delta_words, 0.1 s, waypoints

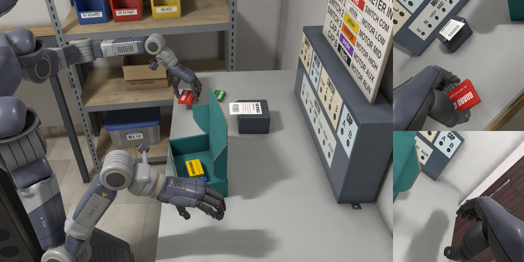R -14 681 570, 34 94 -1, 94 -34 -1, 70, tips 15 4 124, 21 89 125, 4 89 126, -12 90 122, -28 92 108. L -74 757 1216, 0 100 0, -97 0 26, 56, tips 16 -17 124, 21 -94 128, 4 -81 126, -13 -83 121, -27 -90 109. Base. Camera 1614, -3 61 79, 100 4 0

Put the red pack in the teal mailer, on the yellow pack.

R right 0 tipaway 0 close 1t500500500i500500500m500500500r500500500l500500500 L left 3 up 43 near 14 cw 1 close 15t499490499i500499500m500510498r500500500l500501500 B500500500
